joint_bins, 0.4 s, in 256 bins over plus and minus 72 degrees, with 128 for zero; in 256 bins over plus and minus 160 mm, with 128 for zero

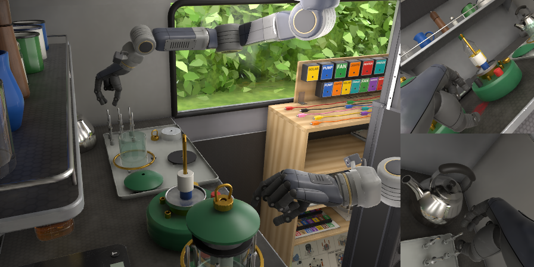R joints 68 75 -80 64 43 -62 49, 573 -579 144, 6 -5 -100, 68 -73 7, 24, tips 15 27 124, 24 66 125, 6 66 125, -10 40 66, -21 39 60. L joints 85 49 -127 111 -38 -9 79, 459 87 88, 52 -37 -77, -63 44 -64, 29, tips 15 -16 124, 15 -77 125, 6 -44 74, -10 -40 66, -21 -39 59. Torso joints 643. Base. Camera 858 524 503, -45 -80 -40, -87 50 0

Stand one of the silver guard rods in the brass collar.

127 126 128 120 128 133 124 65 128 128 128 128 128 128 128 128 128 128 128 128 128 128 128 128 128 128 128 128 128 128 76 128 128 128 128 128 128 128 128 128 128 128 128 128 128 128 128 128 128 128
